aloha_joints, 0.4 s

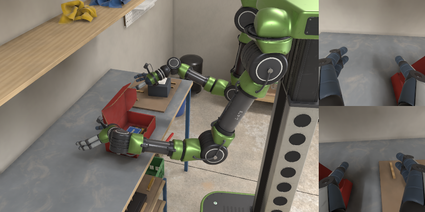R joints 16 -3 111 57 -64 50, 634 -275 176, 90 -10 -42, -11 -99 0, 110, tips 0 -64 145, 12 63 147, -12 63 147. L joints 10 16 88 66 -76 37, 727 181 176, 87 -26 -42, -28 -96 0, 110, tips 0 64 145, 12 -63 146, -12 -63 147. Torso joints 632. Base. Camera 265 1180 1026, 13 -82 -55, -99 -14 -2
[0.180, 0.275, 1.544, 1.154, -1.328, 0.649, 0.88, 0.000, 0.064, 0.145, 0.012, -0.063, 0.146, -0.012, -0.063, 0.147, 0.286, -0.044, 1.939, 0.993, -1.114, 0.865, 0.88, 0.000, -0.064, 0.145, 0.012, 0.063, 0.147, -0.012, 0.063, 0.147, 0.632, 0.000, 0.000, 0.000]

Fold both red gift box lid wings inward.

[0.096, 0.263, 1.590, 1.071, -1.191, 0.764, 0.88, 0.000, 0.065, 0.145, 0.012, -0.063, 0.146, -0.012, -0.063, 0.147, 0.177, -0.026, 1.943, 0.855, -0.969, 1.013, 0.88, 0.000, -0.065, 0.145, 0.012, 0.063, 0.147, -0.012, 0.063, 0.147, 0.632, 0.000, 0.000, 0.000]
